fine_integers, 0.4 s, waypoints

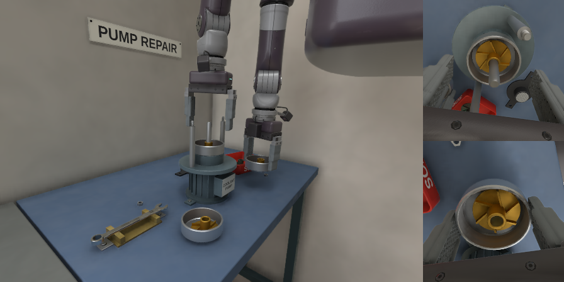R 301 -130 77, 1 0 -100, -96 26 -1, 82. L 381 17 196, 1 1 -100, 96 27 1, 94. Base. Camera 56 447 276, 58 -79 -23, -80 -60 3
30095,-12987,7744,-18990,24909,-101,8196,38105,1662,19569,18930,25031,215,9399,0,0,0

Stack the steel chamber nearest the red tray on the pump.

30458,-12271,16883,-19005,24925,-107,6900,34428,7188,22090,17947,25786,131,9399,6,1,0
